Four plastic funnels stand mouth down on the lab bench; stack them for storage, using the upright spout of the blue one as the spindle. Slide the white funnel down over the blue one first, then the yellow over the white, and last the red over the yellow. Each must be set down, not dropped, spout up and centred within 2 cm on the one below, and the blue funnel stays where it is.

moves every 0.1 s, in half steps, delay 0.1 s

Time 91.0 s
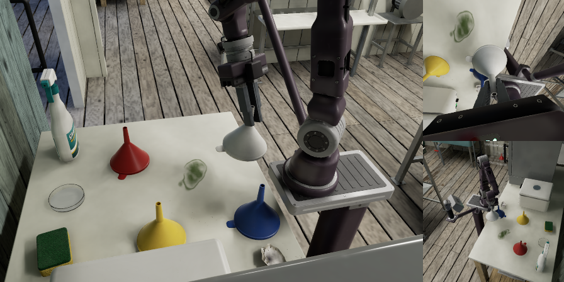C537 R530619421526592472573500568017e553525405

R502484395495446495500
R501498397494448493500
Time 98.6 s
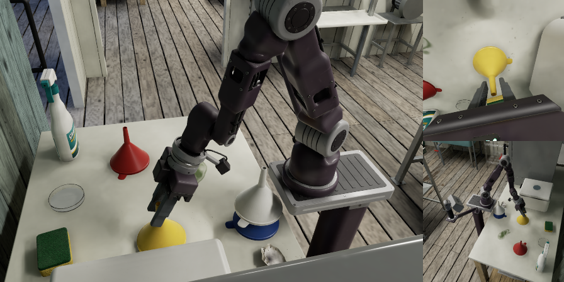C537 R473653377459590488528500404032e527537373

R500500500500500500482
hold
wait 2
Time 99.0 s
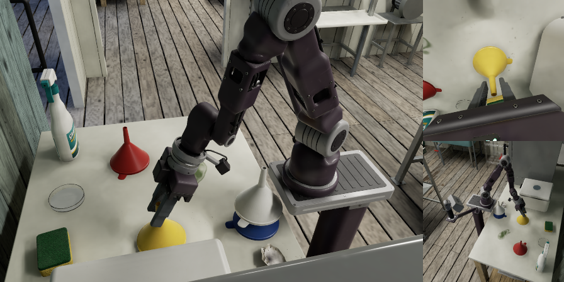C537 R473653377459590488528500404032e527537373

hold
hold
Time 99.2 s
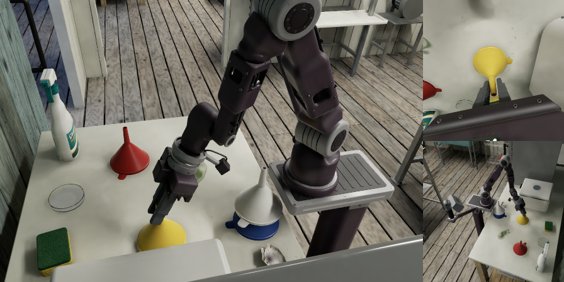C537 R473653377459590488528500404017e527537373

hold
R500500500500500500495
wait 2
R500480500500500500507
R504462501498504499500
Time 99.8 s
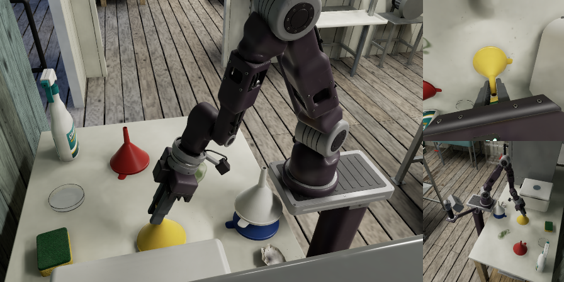C537 R473653377459590488528500404017e527537373

R511442502494518493500
R516432507493536487500
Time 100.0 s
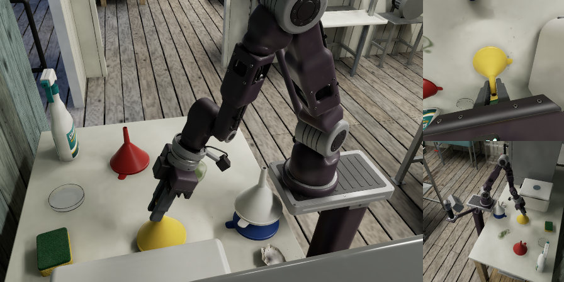C537 R473649377459590488527500404017e530534376

R521430510492548483500
R525436511492554481500
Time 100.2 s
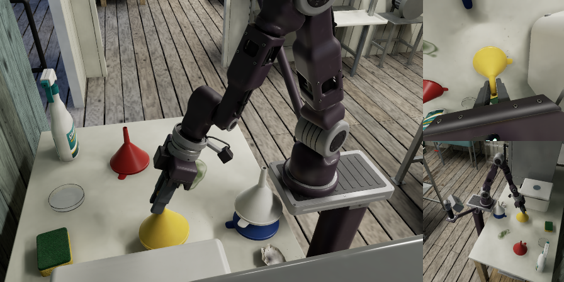C537 R475641378462592492512496401017e540528387

R529442510493556479500
R532444507494556481500
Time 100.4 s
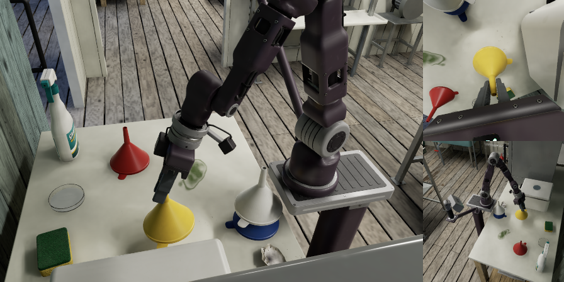C537 R477636379465594494497493400017e542527389

R537446508496556482500
R537448510496556484500
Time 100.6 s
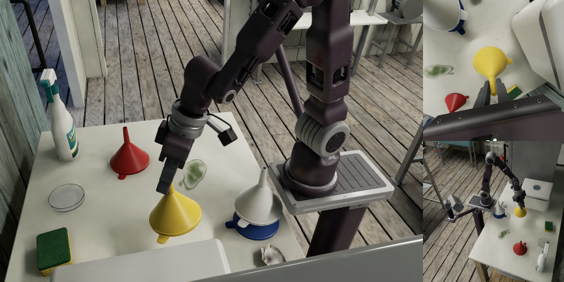C537 R481628380472596499473492404017e549526393

R540450511498558484500
R542452513501558485500
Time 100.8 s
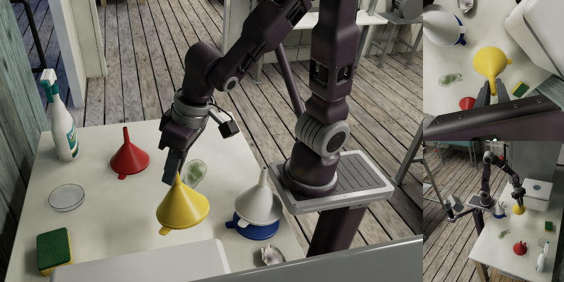C537 R485623381478597503455492411017e552525394

R544452512503560487500
R546452514504560489500
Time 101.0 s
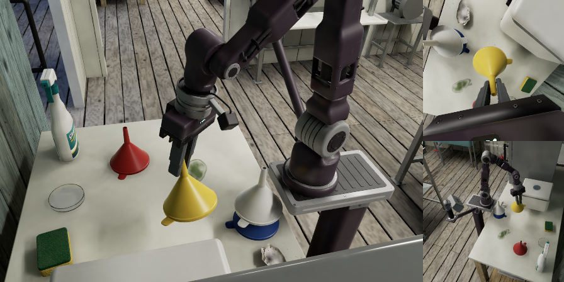C537 R489618382483598507438495422017e554525395

R548454513504560489500
R551458515506560490500
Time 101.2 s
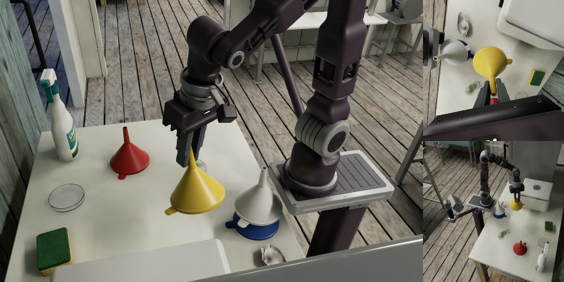C537 R494613384488599511423498436017e557524397

R551460515508560492500
R553462514510558491500
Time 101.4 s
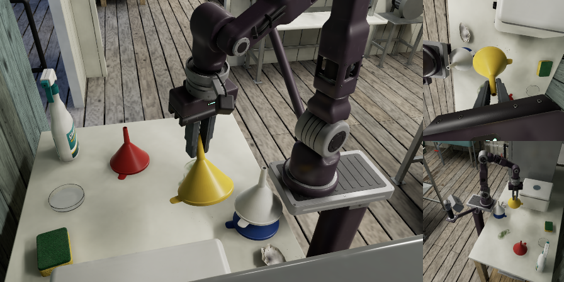C537 R498610385493599514414501449017e558524397

R557466515513558493500
R559470517513558495500
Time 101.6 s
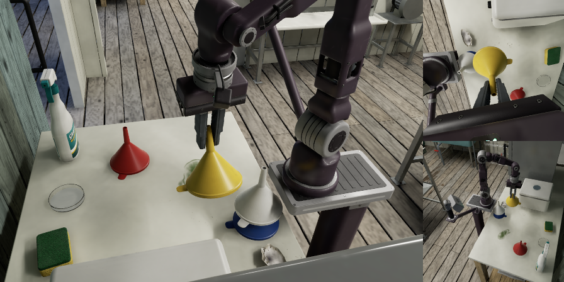C537 R504605387500598519404505472017e560524399

R562474518516558496500
R562480518516558496500
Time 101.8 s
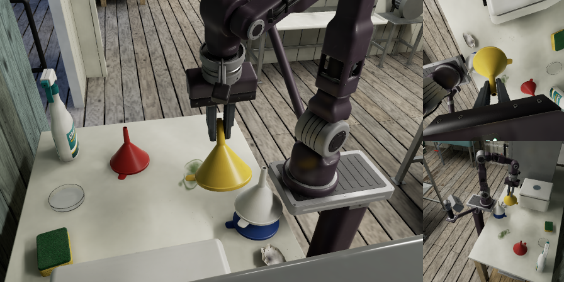C537 R509603388503597522401507487017e562524399

R563488516518558498500
R566494518520558499500
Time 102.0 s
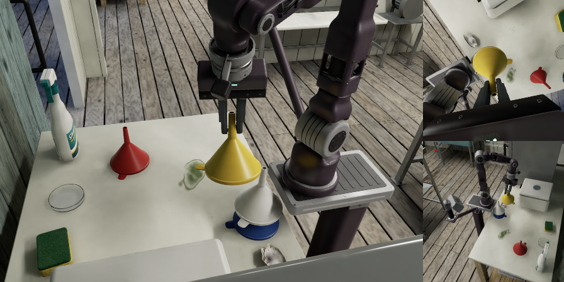C537 R517600390510596527401507512017e564524401

R564504518520556499500
R559512517520552499500
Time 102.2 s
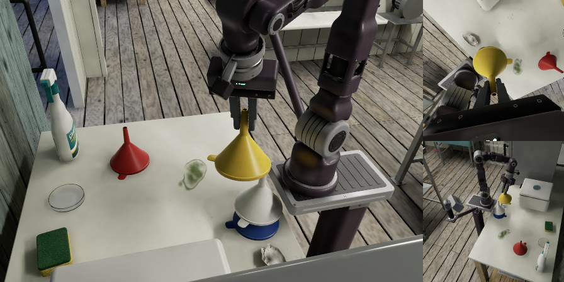C537 R521599391514594530404506527017e565524401

R546516512516540500500
R530514507513528501500
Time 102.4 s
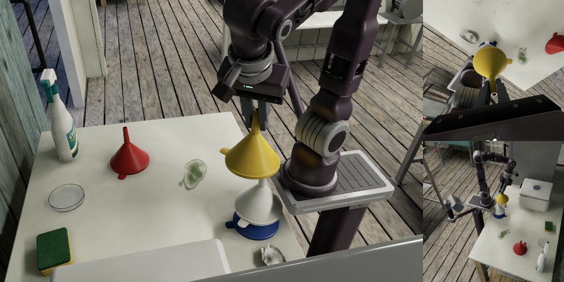C537 R528600393520592534411503545017e566524402

R515508503506514501500
R506504501
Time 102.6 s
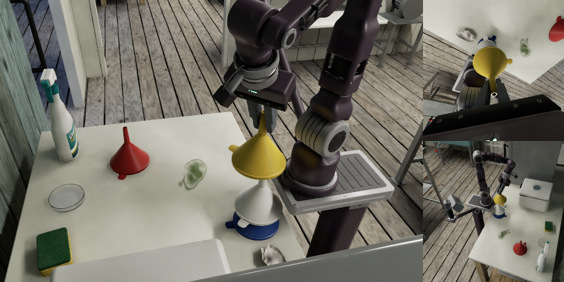C537 R531602394523590536416501554017e567524402

hold
R500500500
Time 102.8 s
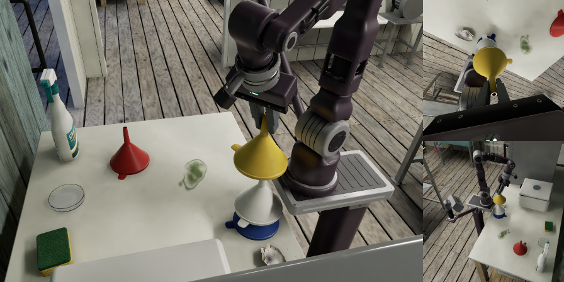C537 R532602394524590536417500556017e566524402

hold
R500510502499500504500
R503528503497500513500
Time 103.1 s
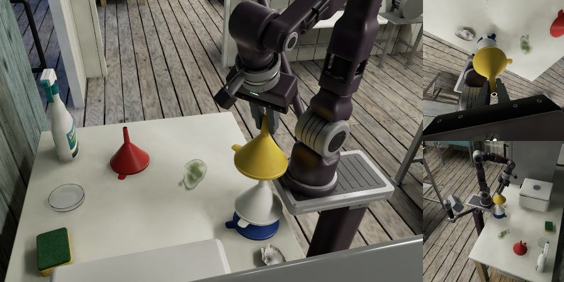C537 R532602394524590536417500556017e567524402

R507546503494500520500
R511558504491500525500e549506515
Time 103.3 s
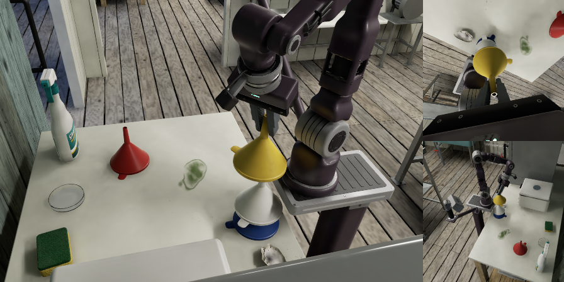C537 R532606395519592535417496556017e570525404

R513564503491500523500e555508497
R511566504494500520500e551508480
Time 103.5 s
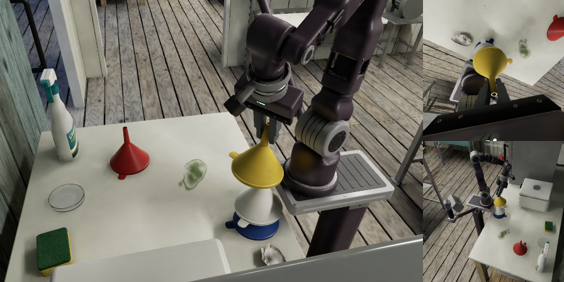C537 R533611395514593533417492556017e572525404

R509558502497500513500e532506472
R506542501497500507500e515502478
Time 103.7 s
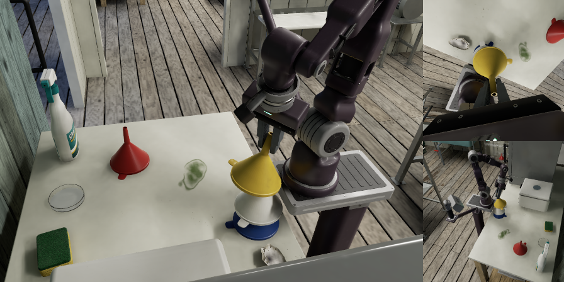C537 R534619395506595532418486556017e578526401

R506528499e504500483
R504522499498500500500e499500486
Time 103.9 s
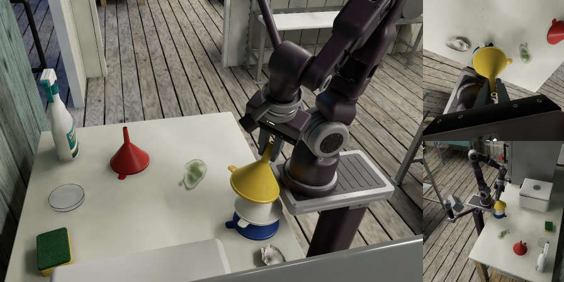C537 R535622395504595531418485556017e579526400

R502516500e497500488
R500508500
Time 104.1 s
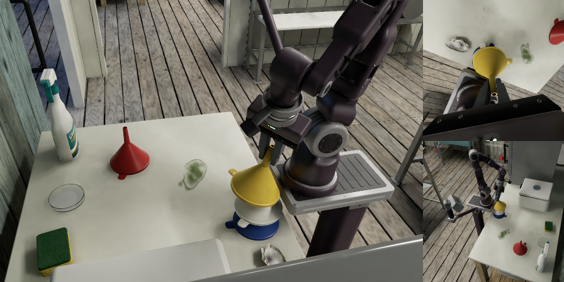C537 R535625395504595531418485556017e578526398

hold
hold
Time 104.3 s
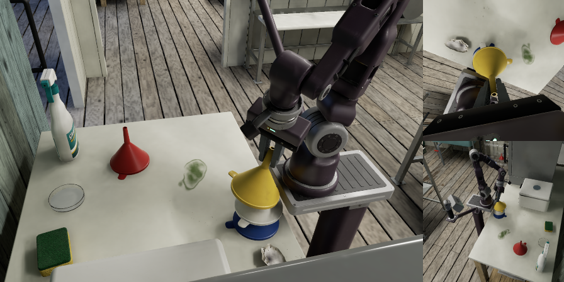C537 R535626395504595530418485556017e578526398

R500500500500500500533
hold
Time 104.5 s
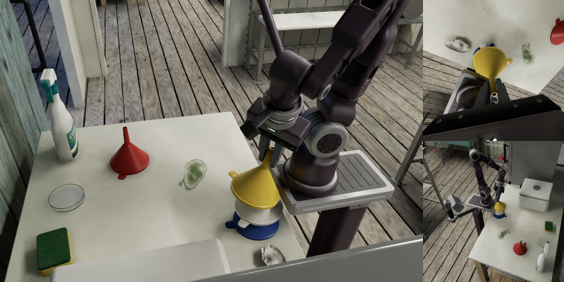C537 R535626395504595530418485556017e578526398

hold
hold
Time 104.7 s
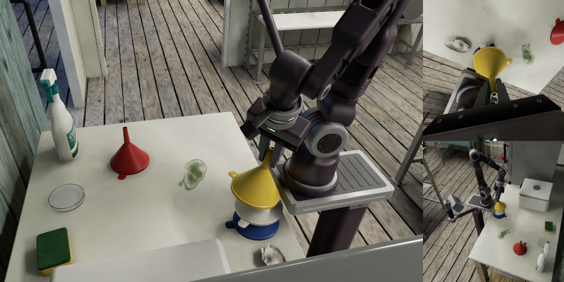C537 R535626395504595530418485556038e578526398

hold
hold
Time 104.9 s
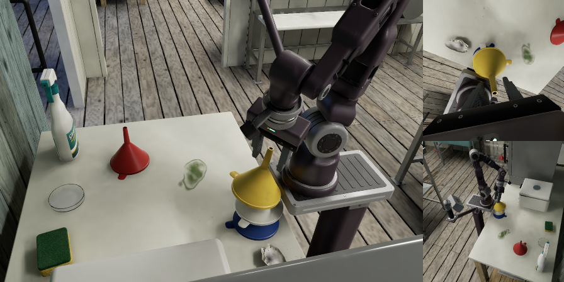C537 R535626395504595530418485556050e578526398

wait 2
R495484489
R491468478e510502489
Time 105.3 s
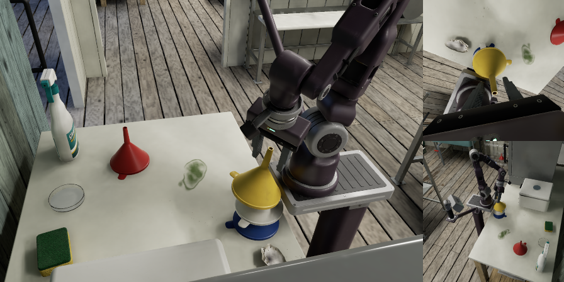C537 R535625395504595530418485556050e578526398

R484450467e514504480
R474438461500496500500e509504475
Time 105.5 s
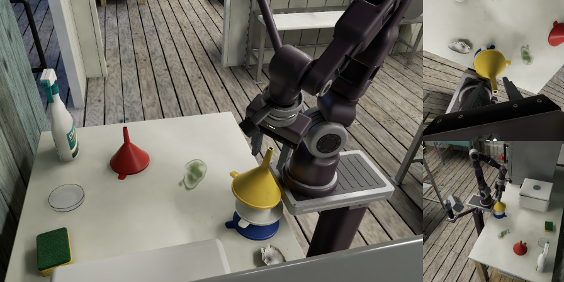C537 R534621392504595530418485556050e579526397

R459434464500488500500e491500479
R441436475500480500500
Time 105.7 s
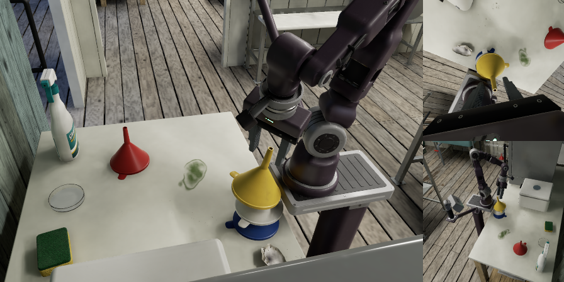C537 R530613388503595530417485553050e580526394

R417454503500468498500
R401476533501458498500
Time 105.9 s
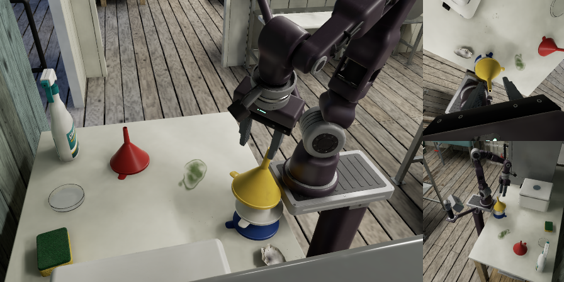C537 R525609386501595530413486548050e578526394

R396498555504452499500
R398512565504450501500
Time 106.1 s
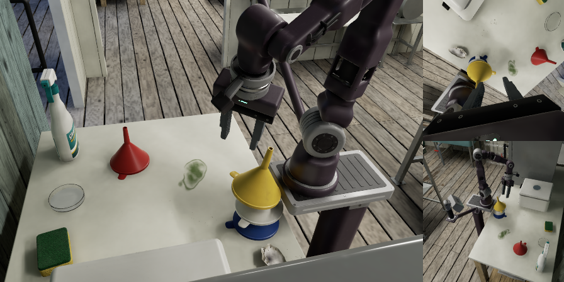C537 R512607392496595530406487530050e570525395

R402524572504450501500
R407530575506450501500
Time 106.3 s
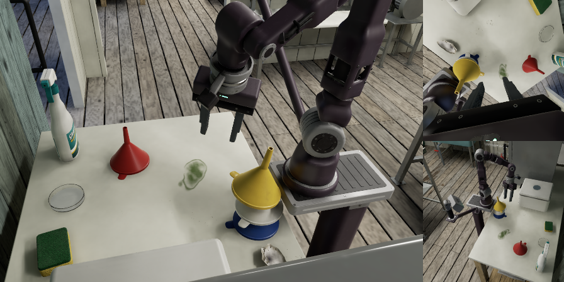C537 R503609399492595530402487514050e565524395

R409534577508450500500
R411536576509450502500
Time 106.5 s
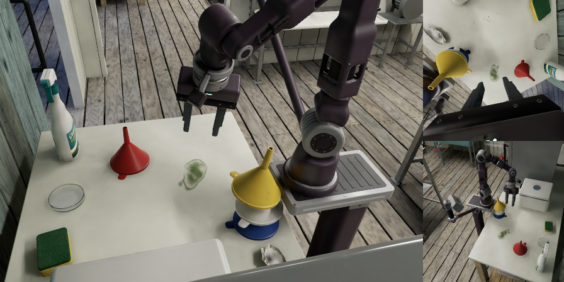C537 R494613406487594530401487497050e559524397

R411540576509452502500
R413540578511452502500
